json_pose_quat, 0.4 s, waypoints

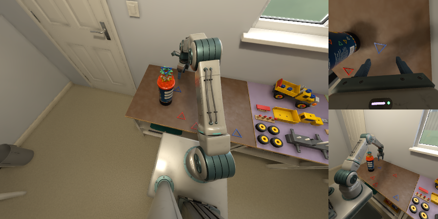R 667 197 912, -1 0 -100, 97 -26 -1, 73. Base. Camera -13 167 1538, 47 12 -87, 24 -97 0
{"arm": {"position": [0.667, 0.197, 0.912], "rotation": [0.002, -0.794, -0.608, 0.003], "gripper": 0.073}, "base": [0.000, 0.000, 0.000]}

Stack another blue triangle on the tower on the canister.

{"arm": {"position": [0.656, 0.203, 0.753], "rotation": [-0.001, -0.707, -0.707, 0.002]}}
